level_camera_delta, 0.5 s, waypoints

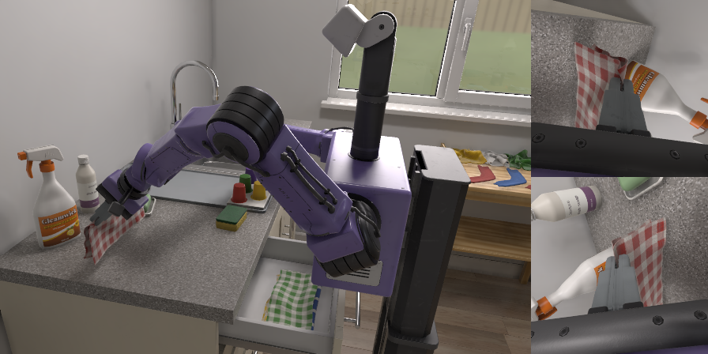R -318 495 1030, -68 72 17, 70 70 -16, 2. L -360 495 846, -68 71 16, -70 -70 16, 2. Base. Camera 1555, 2 41 91, 100 -4 0

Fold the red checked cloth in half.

R454503511504500519503 L453503511504500519498 B500500500
